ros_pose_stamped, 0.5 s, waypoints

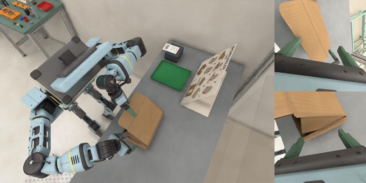R 580 -125 929, 10 53 -84, 99 -13 4, 100. L 526 6 1068, 52 6 -85, 76 -49 42, 108. Base. Camera 814 -254 1864, -34 39 -86, 82 56 -7
right_pose: {position: {x: 0.5801, y: -0.1251, z: 0.9290}, orientation: {x: -0.718, y: -0.637, z: -0.224, w: 0.171}}
right_gripper: {position: 0.1004}
left_pose: {position: {x: 0.5263, y: 0.0058, z: 1.0678}, orientation: {x: 0.827, y: 0.493, z: 0.247, w: 0.109}}
left_gripper: {position: 0.1083}
base: {forward: 0.0000, left: 0.0000, turn_left: 0.000}

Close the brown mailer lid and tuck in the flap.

right_pose: {position: {x: 0.5950, y: -0.1114, z: 0.9121}, orientation: {x: -0.649, y: -0.727, z: -0.155, w: 0.165}}
left_pose: {position: {x: 0.5281, y: 0.0062, z: 1.0667}, orientation: {x: 0.827, y: 0.492, z: 0.250, w: 0.111}}
